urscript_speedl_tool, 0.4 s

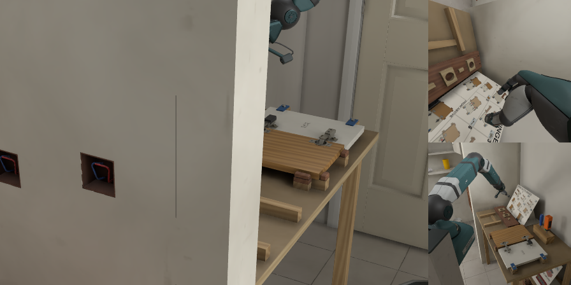R -2 543 1523, -62 72 31, -43 2 -90, 34, tips 15 13 125, 15 81 126, 7 43 74. Base. Camera 825, 1 41 91, 100 -2 0

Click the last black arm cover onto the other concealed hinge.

speedl(in_tool([0.003, 0.003, -0.003, 0.00, 0.00, 0.00]), a=5)
rq_move(164)
set_thumb([0.000, 0.000, 0.000])
set_index([0.000, 0.000, 0.000])
set_middle([0.000, 0.000, 0.000])
set_base([0.037, -0.001, -0.109])
